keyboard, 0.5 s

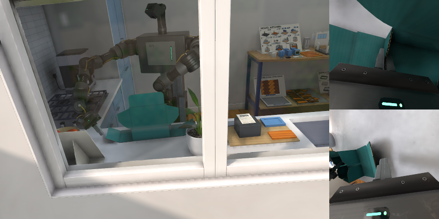R -459 740 1276, 56 77 -31, -82 57 -5, 0. L -43 744 1276, 3 86 -50, -100 0 -7, 3. Base. Camera 779, -4 43 90, 100 9 0

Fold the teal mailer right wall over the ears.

R> d26 f7 w7 l1 L> x3
